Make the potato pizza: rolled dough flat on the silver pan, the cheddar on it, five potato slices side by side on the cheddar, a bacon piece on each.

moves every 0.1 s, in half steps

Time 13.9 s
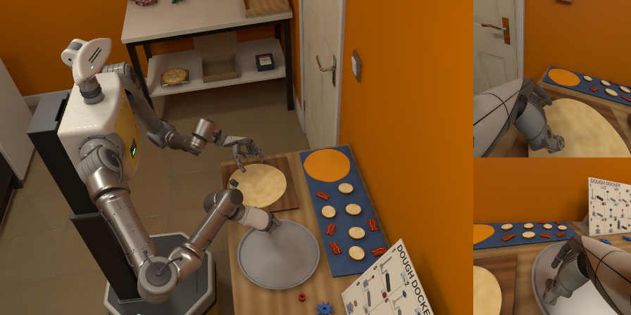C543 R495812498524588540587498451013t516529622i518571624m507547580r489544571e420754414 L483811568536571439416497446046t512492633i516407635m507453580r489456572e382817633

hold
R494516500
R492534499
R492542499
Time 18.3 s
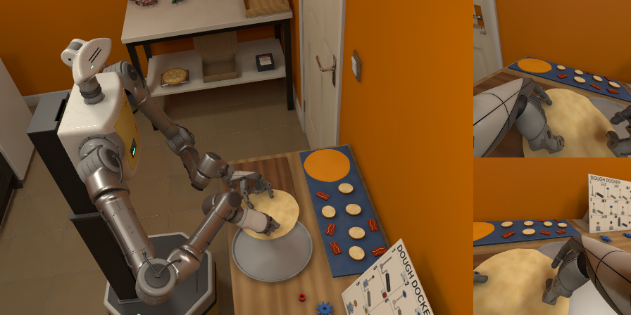C543 R494815498524588541587498451013t516530622i518571624m507547580r489544571e419756414 L490817527536571439416497446045t512492633i516407634m507453580r489456572e406812614

R519530511 L504456504t500500498i500502498
R515538509 L530446522502500500500t502495495i500505495e551476516
R506534506 L557456546t502491492i499508492e586452554
R498522504 L585470568504500502500t503490491i500509491e585444572
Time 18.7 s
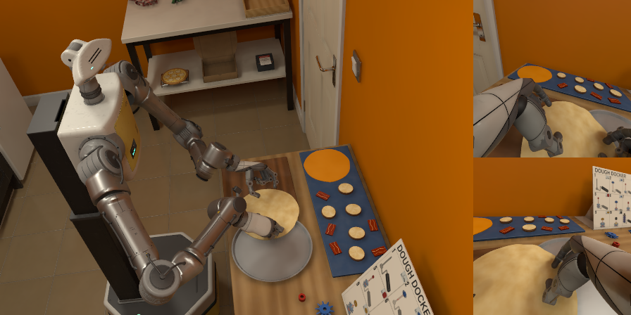C543 R497822499524588541587499451013t516530622i518571624m507547580r489544571e420761416 L498809533536571440416497446035t513485626i516415627m507453580r489456572e415808618

R498508500 L602484581504502502500t502490494i500509494e567450563
R497500480 L608492585504502504500t502491497i501509498e552454554
R499500458 L608494585504502502500t501493500i501505500e548454549
R500500440 L610492584504500502500t501496500i501505500e547450543
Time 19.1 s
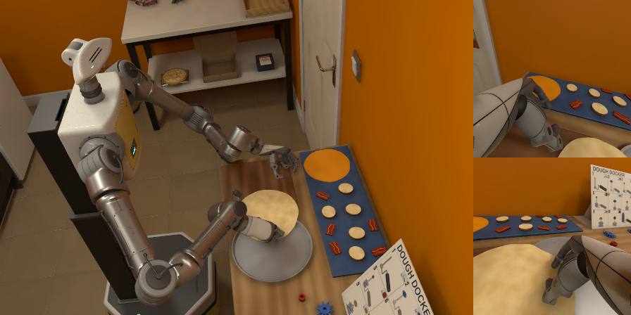C543 R497823494524588541587499451013t516530622i518571624m507547580r489544571e418759414 L520807549533574442415497448020t515475622i517425624m507453580r489456572e427798630

R501500434 L610494584504500502500t500497500i500504500e547450537
R501500432498500500500t500499501 L610494586504502502500t501496500i500503500e546448531
R501500434 L608494589504502502500t500495498i502511497m500500499r500500498e546446525
R501500432 L610492588504500502500t500499500i500501500m499500500r500500499e547442517
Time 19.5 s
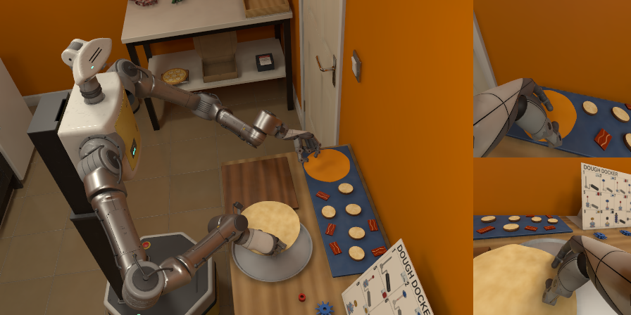C543 R498822481524588540587498451014t516529622i518571624m507547580r489544571e412751408 L543807567531576443414497449011t516470621i519433622m507453580r489456570e437787637

R501500432t500500501 L608494585506500502500t500499501r500500501e550440504
R501500432 L604502583t500500501m500500501r500500501e548442495
R501500434 L594510576504500500500
R500502440 L568528561i500499500
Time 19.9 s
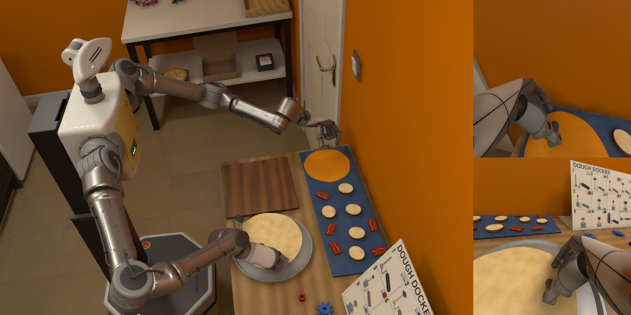C543 R499822467524588540587498451013t516530622i518571624m507547580r489544571e407743404 L564808582529578445414497449013t516470622i518429624m507453580r489456571e446775637

R498500450 L541540543
R498500468 L516534523
hold
L496502502
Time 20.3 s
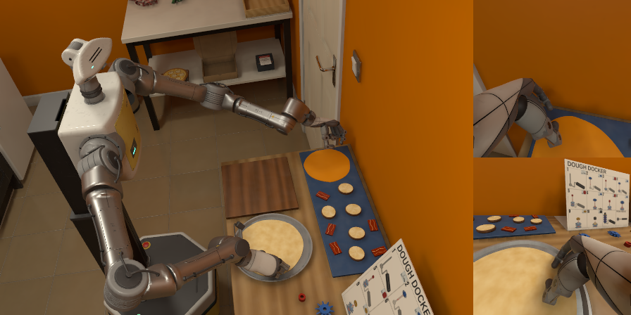C543 R499822462524588540587498451013t516530622i518571624m507547580r489544571e405740403 L568813586530578446414497449013t516470622i518428624m507453580r489456571e448774635

hold
hold
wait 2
L496500500
hold
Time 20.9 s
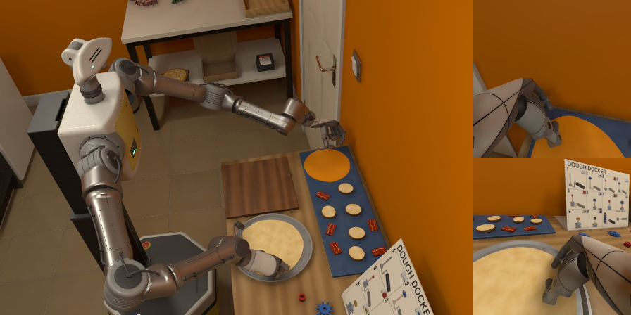C543 R499822462524588540587498451013t516530622i518571624m507547580r489544571e405740403 L568813586530578446414498449013t516470622i518428624m507453580r489456571e448774635

hold
hold
R502476506
R509452517
R534440552t500500499 L498498502
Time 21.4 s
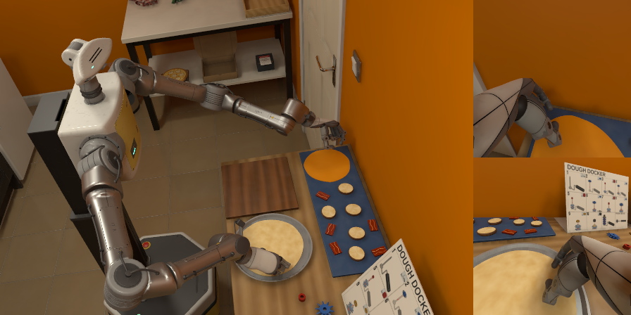C543 R500818463524588540587498451013t516529623i518571624m507547580r489544571e405738403 L568814586530578446414498449013t516470622i518428624m507453580r489456571e448774635

R554448584
R572456605
R576460611
R580468617
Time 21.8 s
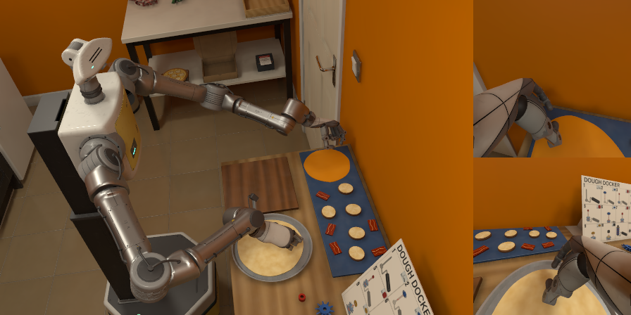C543 R513809482524588540587499451013t516530622i518571624m507547580r489544571e421745411 L568814586530578446414498449013t516470622i518428624m507453580r489456571e448774635

R581478621498498500500
R583486623498496502500
R585490622498496502500
R585492622498498502500
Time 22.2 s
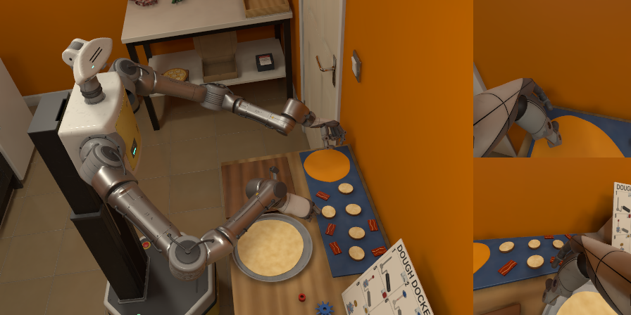C543 R531806506521589540588500453013t516530622i518571624m507547580r489544571e442752430 L568814586530578446414498449013t516470622i518428624m507453580r489456571e448774635

R583492624498498502500
R583492623498496500500
R585492620498496500500
R585496618498498500500
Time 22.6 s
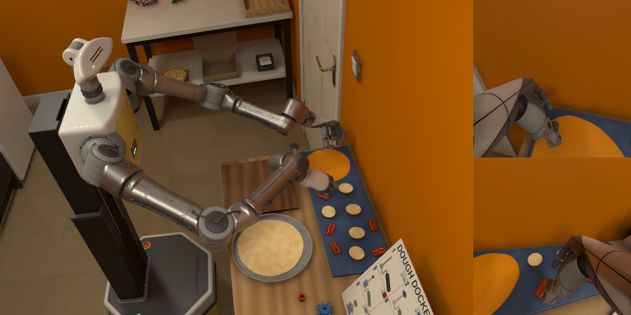C543 R549805531517590540590502456013t516530622i518571624m507547580r489544571e459753455 L568814586530578446414498449013t516470622i518428624m507453580r489456571e448774635

R582500617498498500500
R573512599
R563526576500500498500
R550536551
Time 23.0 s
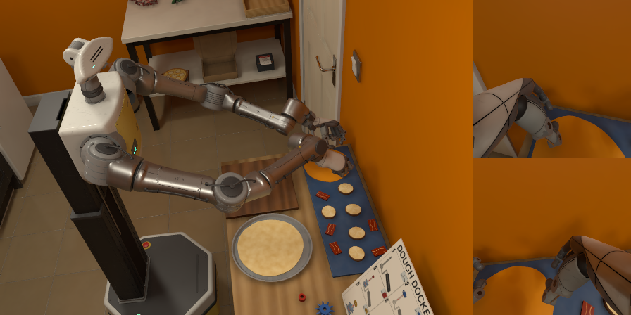C543 R564808552515591539590503458013t516530622i518571624m507547580r489544571e468750484 L568814586530578446414498449013t516470622i518428624m507453580r489456571e447775635

R536536532
R519524513
hold
hold
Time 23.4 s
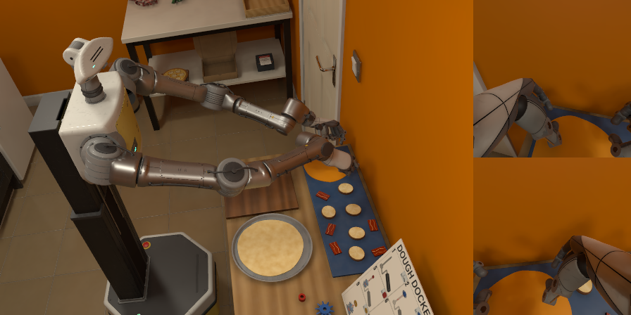C543 R570813557516591539590503457013t516530622i518571624m507547580r489544571e468750496 L568814586530578446414498449013t516470622i518428624m507453580r489456571e447775635

hold
hold
R498498498500500500500
R496508498 L496506498
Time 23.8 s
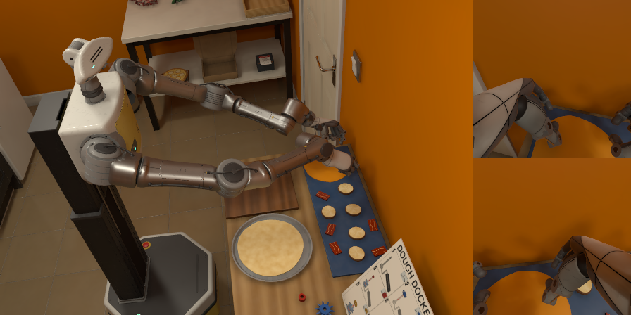C543 R570813557516591539590502457013t516530622i518571624m507547580r489544571e468750496 L568814586530578446414498449013t516470622i518428624m507453580r489456571e447774635

R494522498 L494520498500500502500
R492532497 L494530498
R492530499 L494530498
R492526499500498500500 L496526496
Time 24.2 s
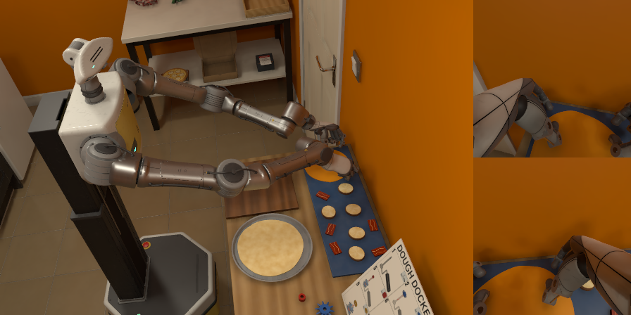C543 R569819557516591539590503457013t516530622i518571624m507547580r489544571e468752498 L567819586529579446414497449013t516470622i518428624m507453580r489456571e447776633

R494520498 L496520498
R496512498 L496512498
L496504500
Rt500500501i500501500
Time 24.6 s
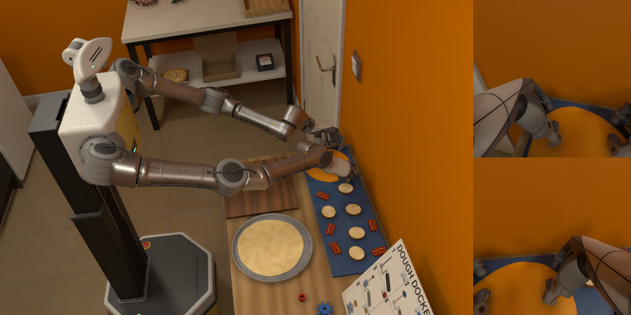C543 R569822557516591539591503458013t516529622i518571623m507547580r489544571e467753500 L567822586530578446414497449012t516469622i518428624m507453580r489456571e446777632

L498502502502500500500
hold
Rt500500501 Lt500502500
Rt500503500i500497500 Lt500497500i500503500
Rt500504500i500496500 Lt500496500i500505500
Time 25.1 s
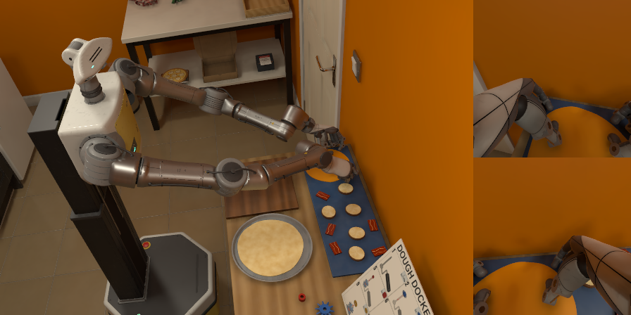C543 R569822557515591539591503458014t516530622i518572623m507547580r489544571e467753500 L567822586530579446414497449013t516470622i518428623m507453580r489456571e447777632

Ri501495500
R496502498t501504500i501495500 Lt501496500i501505500
Rt500499500i501495500 Lt500501500i501505500
Ri500495500 Li501505500
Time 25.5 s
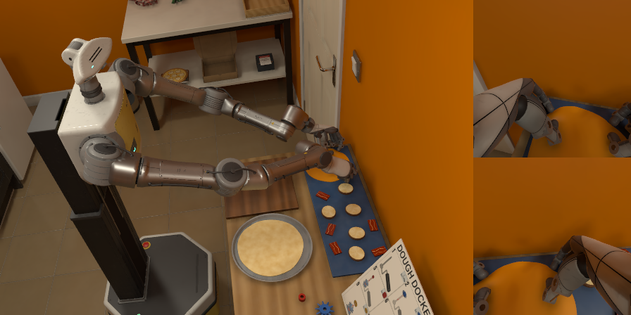C543 R569822557515591539591503458009t517531622i519566624m507547580r489544571e467753500 L567822586530579446414497449008t517468622i519434624m507453580r489456571e446777632

Ri500495500 Li500505500
Rt500499501i500495500 Li500505500
Ri501495500 L498502500t500501501i501505500
Ri501495500 Li501506500
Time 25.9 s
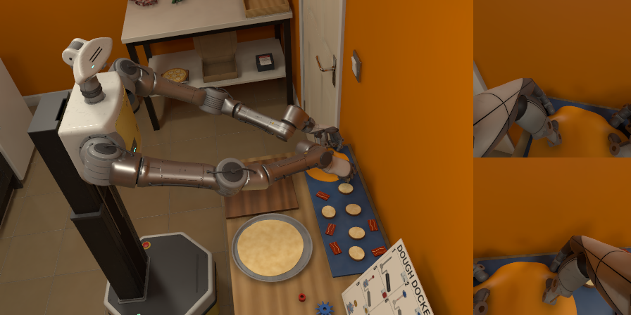C543 R569822557516591539591503458008t516530622i519561624m507547580r489544571e467753500 L567822586530579446414497449007t517469622i519439624m507453580r489456571e447777632

Ri501494500 Li501506499
Ri501494499 Li500506499
Ri501494498 Li501505498
Rt500503500 Lt500494499i501506497m500500499r500500499
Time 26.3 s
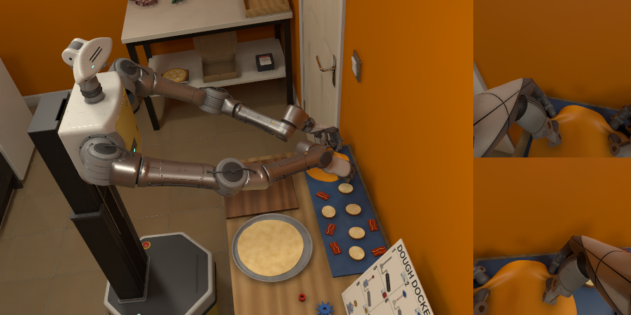C543 R569822557516591539591503458004t516530622i520555624m507547580r489544571e467753500 L567822586530579446414497449003t516469622i520446624m507453580r489456571e447777632

Rt501510498i501491495m500500497r500500498 Lt501487497i502511493m500500496r500500497
Rt501516496i502486491r500500497 Lt502481495i503515490r500500497
Rt502518494i503486490m500500496r500500497 Lt502482495i503514491m500500496r500500497
Rt501518495i503486491m500500497r500500497 Lt501482495m500500497r500500497
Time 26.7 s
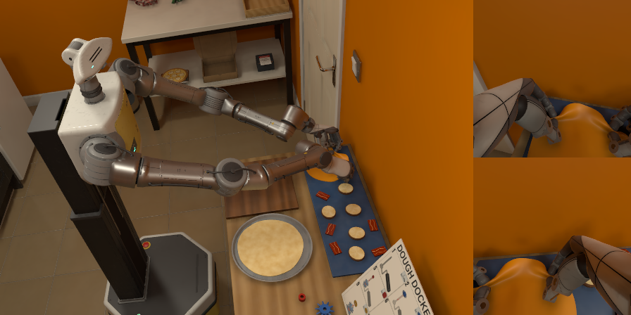C543 R569822557515591539591503458000t517534621i521550622m507547577r489544568e467753500 L567822586529579446414497449000t517466621i521449622m507453576r489456568e446777632

Rt502517495m500500497r500500497 Lt501483495m500500497r500500497
Rt501517495i503486491m500500497r500500497 Lt501482494i503514490m500500497r500500497
Rt501517494i503486490m500500497r500501497 Lt501482494m500500497r500499497
R494490498t501517494m500500497r500501497 L496492500t501482494m500500497r500499497
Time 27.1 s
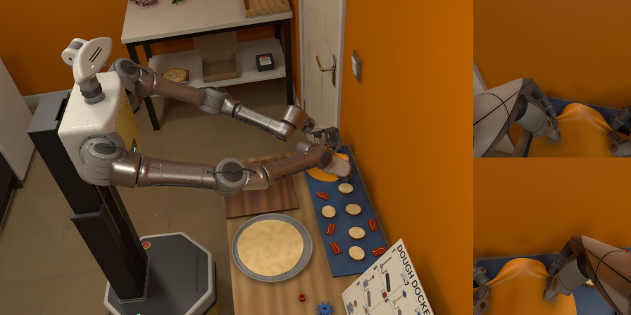C543 R569822557516591539591503458000t517534621i521550622m507547573r489544564e467753500 L567822586530579446414497449000t517465622i521449622m507453572r489456564e446777632

R488472497t501517494m500500497r500501497 L490474501t502482494m500500497r500499497
R482454497t501517494m500500497 L484454499t502482494m500500497r500499498e500490524
R478442496t501517494m500500497r500501498e503492464 L480440499t502482494i503515490m500499498r500499498e502486528
R478442498t501517494m500501498 L480442497t502482494r500498499e504484524
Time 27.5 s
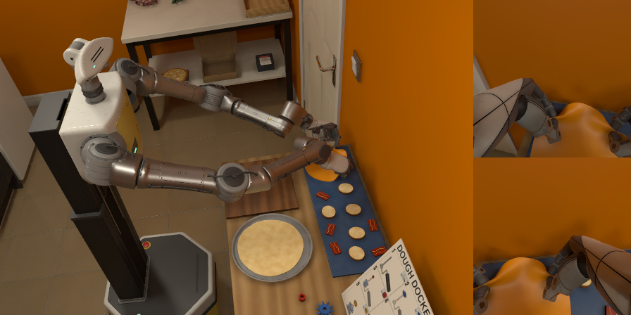C543 R567816557516591539591502458000t517534621i521551622m507547570r489545561e468752492 L565816586530579446414497449000t517465622i521449622m507453569r489455561e446776637

R480448499t501517494m500501498r500501499 L482450497t501482494m500499499
R488462499t501517494m500501499 L488464499t501482493i503515489
Rt501517494 Lt502482493
R496494500t501517494 Lt502482493
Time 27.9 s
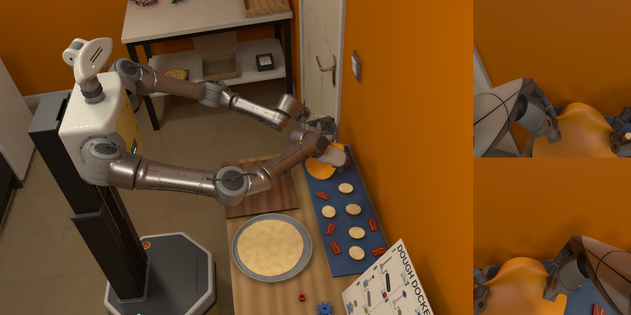C543 R565807556516591539591502458000t517534621i521551622m507548568r489547560e468750488 L563807586530579446414497449000t517465622i521449622m507451568r489453560e446775640

R496498500t501517494 Lt502482493
Rt501517494 Lt502482493
Rt501517494 Lt502482493
Rt501517494 Lt502482493
R496498496t501517494 L496496498t502482493
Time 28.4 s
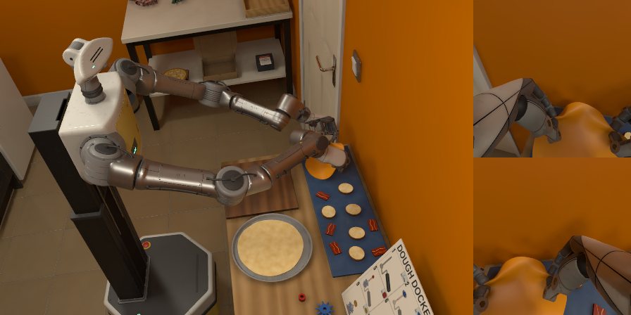C543 R564807557515591539591503458000t517534621i521551622m507549568r489547560e468750488 L563808586530579446414497449000t517465622i521449622m507451568r489453560e446775640

Rt501517494 Lt502482493
R496496496t501517494 Lt502482493
R496496498t501517494 Lt502482493
Rt501517494 Lt502482493
Rt501517494 Lt502482493
Rt501517494 Lt502482493
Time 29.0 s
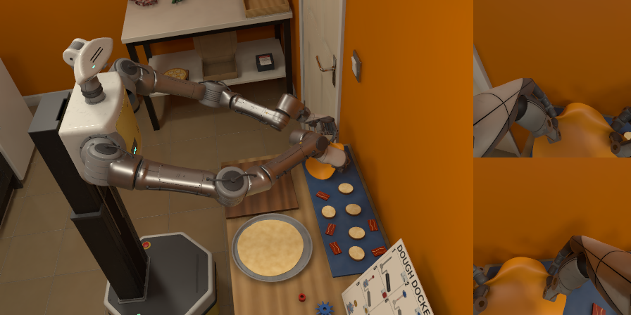C543 R564807556515591539591503458000t517534621i521551622m507549568r489547560e468750487 L563807586530579446414497449000t517465622i521449622m507451568r489453560e446775640

R494494496502502502500t501517494 L496492498498500500500t502482493
R489476489510502505500t501517494 L489474493492498503500t502482493
R483456481521504511500t501517494 L481456487486498505500t502482493
R476440474529504516500t501517494 L477440484482498505500t502482493
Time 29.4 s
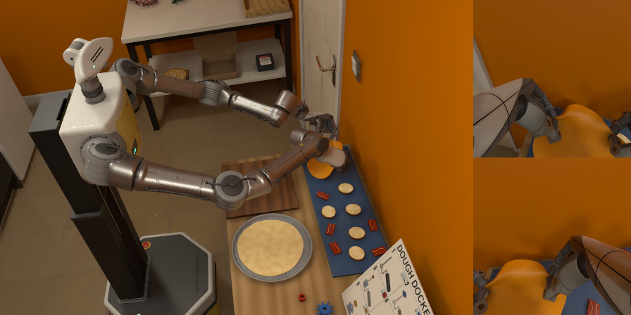C543 R563804555513588545590509457000t517534621i521551622m507549568r489547560e468750483 L561803584529577442415493448000t517465622i521449622m507451568r489453560e445774642

R472434470533504518500t501517494 L473434480480498505500t502482493
R470432466533504520500t501517494 L468432476478498508500t502482494e503486514
R463434462533506520500t501517494 L462434471478500508500t502482494
R449436453533506518500t501517494 L451436461480502507500t502482493
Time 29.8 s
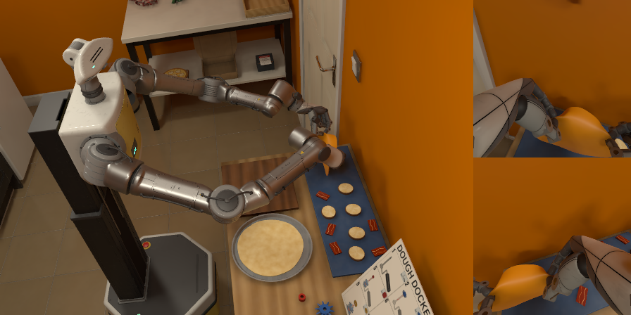C543 R555788548504575566585532458000t517534622i521550622m507549568r489547560e465750470 L554788578526567431416481449000t517465622i521449622m507451568r489453560e445773645

R434446442529506516500t501517494e464522416 L436444448482502505500t502482493
R421460431521506513500t501517494e456524409 L425460435486502505500t502482493
R415474428513504507500t501517494e450522409 L419478430492504503500t502482493
R411488426506504504500t501517494 L419490428496506502500t502482493
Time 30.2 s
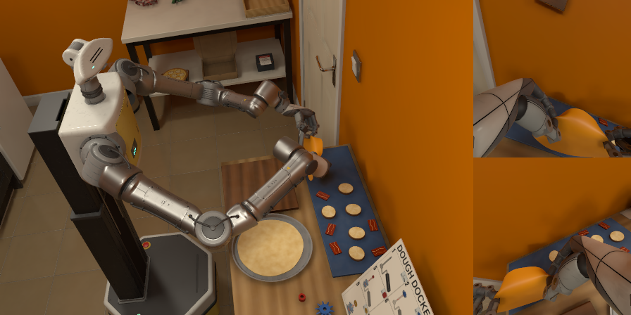C543 R540781535503566575581542459000t517534622i521550622m507549568r489547560e456754450 L539780565524562426416475452000t517465622i521449622m507451568r489453560e442777645

R411494428t501517494 L417496428498506502500t502482493
R411500428502502502500t501517494 L417500426500506500500t502482493
R411498428500502502500t501517494 L417500428500506500500t502482493e492524472
R409498428500504502500t501517494 L417500426500506500500t502482493e494520470
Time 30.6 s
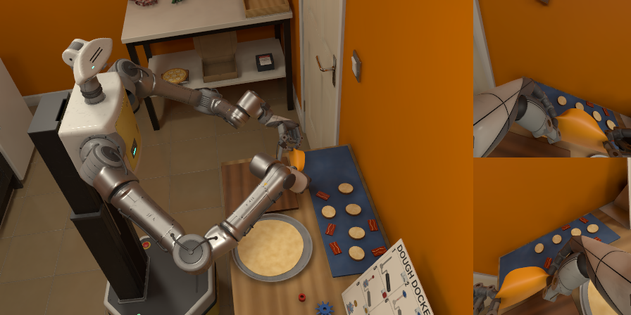C543 R524781522505566575579543457000t517534622i521550622m507549568r489547560e443755432 L524781552522562425415474454000t517465622i521449622m507451568r489453560e439783639

R409498428500504502500t501517494 L417498428500506500500t502482493
R411500428t501517494 L417500428500506502500t502482493
R411498428500502502500t501517494 L417500430500506502500t502482493
R411498430500504502500t501517494 L419500430500506500500t502482493e497518456
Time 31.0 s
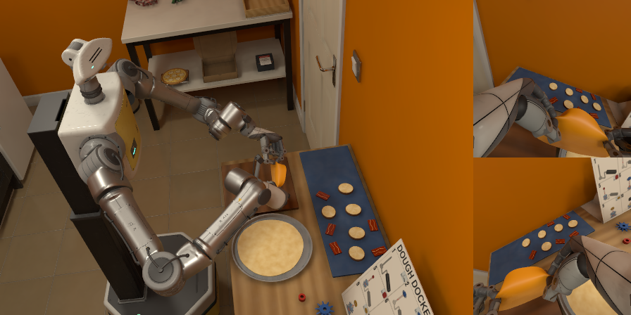C543 R506781507508566575578543454000t517534622i521550622m507549568r489547560e426751416 L507781537519562424413474457000t517465622i521449622m507451568r489453560e437788631

R409498430500504502500t501517494 L419498430500506500500t502482493e497516454
R409498430500502502500t501517494 L419498430500506500500t502482493e496516448
R411498428500502502500t501517494 L417498430500506502500t502482493e498510450
R411500428500504502500t501517494e390430452 L417498430500506502500t502482493e520486467
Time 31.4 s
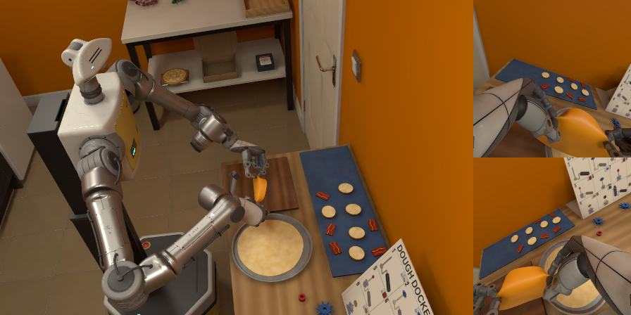C543 R486781490510566575576544452000t517534622i521550622m507549568r489547560e405740403 L488781521516562423412474461000t517465622i521449622m507451568r489453560e437792621

R411498430500504500500t501517494 L419496430500506500500t502482493e536466475
R415498436500504500500t501517494 L425500437500506500500t502482493e528474466
R422498439t501517494e417346492 L430500441t502482493e509494451
R436508442500502502500t501517494e457316517 L442508442500506502500t502482493e498504444
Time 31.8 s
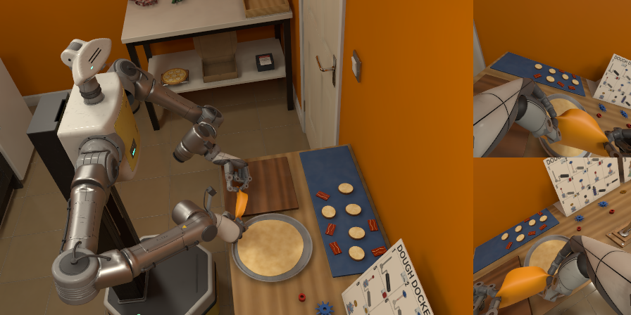C543 R470781477512566574574543449000t517534622i521550622m507549568r489547560e384716397 L473781507514562423411475463000t517465622i521449622m507451568r489453560e441788614

R452522443498502500500t501517494 L456520441502506502500t502482493e494506448
R487534455t501517494 L491536457504506502500t502482493e498502468
R522544474496500498500t501517494e486598475 L527546478504504502500t502482493e501498492
R547552489496500498500t501517494 L549552491506502502500t502482493e505496508
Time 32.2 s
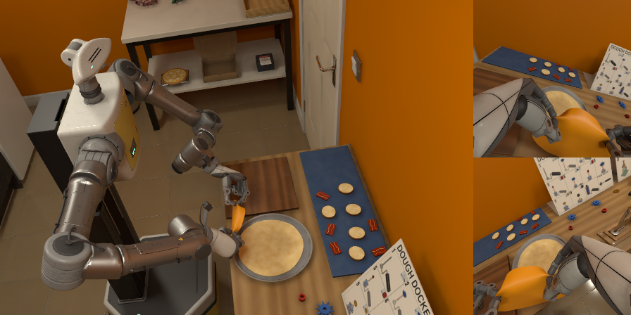C543 R470789469513567573574542448000t517534622i521550622m507549568r489547560e382703399 L473789499511565424410474465000t517465622i521449622m507451568r489453560e440788607

R558556494494500498500t501517494 L560554492506502502500t502482493e507492508
R562558496494498498500t501517494 L566556495508502501500t502482493e508490503
R566558497492498497500t501517494 L570558499508502501500t502482493e512488499
R568558497492500495500t501517494 L570558499508502501500t502482493e512486493
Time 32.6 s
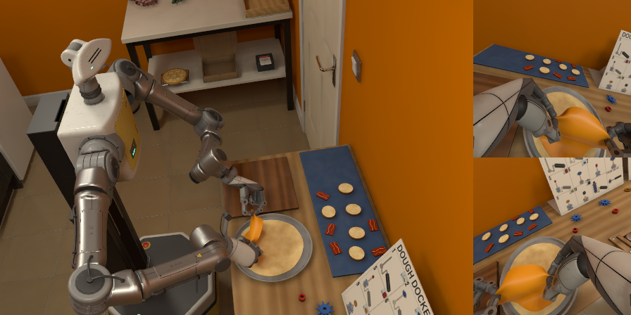C543 R483802467513570571576539448000t517534622i521550622m507549568r489547560e386733398 L487801497508569428409475465000t517465622i521449622m507451568r489453560e442787607

R568558493492500495500t501517494 L570558497508502501500t502482493e513484487
R566556491492500495500t501517494 L568556495508502501500t502482493e513484481
R560552492492500497500t501517494 L562552496510502501500t502482493e512484477
R552544494492500497500t501517494 L556544496510502499500t502482494e512482475
